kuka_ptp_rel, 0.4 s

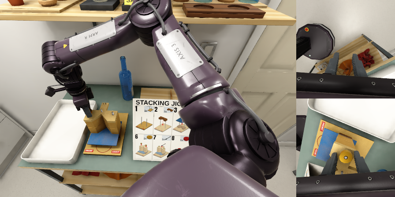R joints 116 25 -128 84 -65 26 81, 559 -172 1037, 0 0 -100, 91 -41 0, 38. L joints 126 55 -131 122 -71 12 -119, 410 250 1031, 0 -1 -100, 100 0 0, 30. Torso joints 800. Base. Head -49 46. Camera 109 -60 1512, 45 -53 -72, -75 -66 0

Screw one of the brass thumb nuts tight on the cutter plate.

R: PTP_REL {A1 -0.20, A2 -0.03, A3 0.32, A4 -0.14, A5 -0.41, A6 -0.17, A7 -47.98}
L: PTP_REL {A1 -0.06, A2 0.00, A3 -0.04, A4 -0.02, A5 0.06, A6 -0.06, A7 -0.02}
